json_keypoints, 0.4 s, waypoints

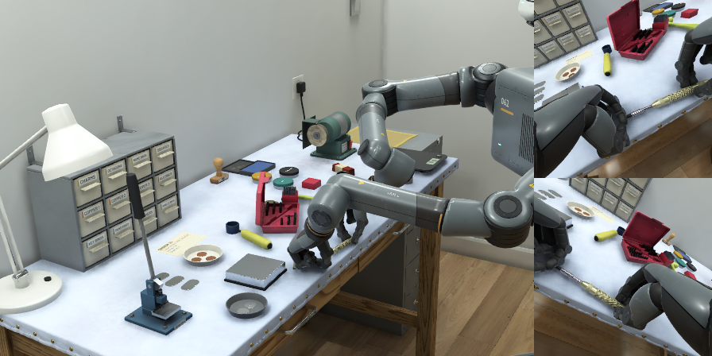R 537 -47 17, 10 8 -99, 64 -77 0, 7, tips 16 32 123, 24 56 124, 6 56 124, -14 43 56. L 644 55 1, -32 -9 -94, -64 75 15, 0, tips 17 -38 107, 24 -49 108, 6 -44 69, -13 -41 62. Camera 1026 1453 760, -18 -92 -35, -98 20 -4
{"right": {"points": [524.7, -56.8, 135.5, 527.8, -36.3, 16.5, 545.3, -57.3, 16.5], "thumb": [16.1, 31.9, 122.9], "index": [24.3, 55.8, 123.5], "middle": [5.6, 55.6, 123.6], "ring": [-13.6, 43.1, 56.4]}, "left": {"points": [682.5, 65.4, 114.1, 637.3, 62.2, 2.6, 650.2, 47.1, -0.4], "thumb": [16.9, -38.4, 107.4], "index": [24.1, -49.2, 107.9], "middle": [5.6, -43.9, 69.1], "ring": [-13.3, -41.2, 61.6]}}

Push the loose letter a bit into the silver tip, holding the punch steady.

{"right": {"points": [526.3, -54.9, 132.5, 532.4, -37.5, 13.5, 545.1, -52.8, 13.6], "thumb": [20.0, 59.4, 111.4], "index": [23.5, 43.2, 118.4], "middle": [5.6, 41.3, 116.5], "ring": [-13.5, 43.2, 56.4]}, "left": {"points": [687.8, 65.3, 112.7, 642.1, 62.6, 1.4, 655.0, 47.1, -1.7], "thumb": [17.0, -40.7, 107.0], "index": [24.3, -48.4, 107.4], "middle": [5.6, -43.9, 69.0], "ring": [-13.2, -41.3, 61.6]}}
